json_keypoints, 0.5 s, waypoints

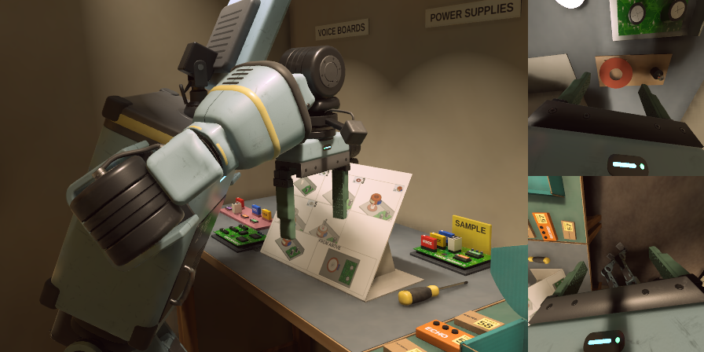R 368 -370 298, 0 0 -100, -57 -82 0, 110. L 413 465 63, 1 -1 -100, 93 38 0, 86. Base. Camera 415 -1121 518, -15 97 -20, 99 15 -5
{"right": {"points": [368.6, -369.8, 417.8, 405.3, -316.6, 297.6, 331.0, -423.3, 298.0]}, "left": {"points": [412.2, 466.0, 183.0, 461.9, 485.0, 63.1, 363.8, 444.8, 62.9]}, "base": [0.0, 0.0, 0.000]}

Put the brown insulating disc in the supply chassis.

{"left": {"points": [411.8, 467.6, 144.9, 461.5, 486.6, 25.0, 363.3, 446.5, 24.9]}, "base": [-0.2, 0.0, 0.000]}
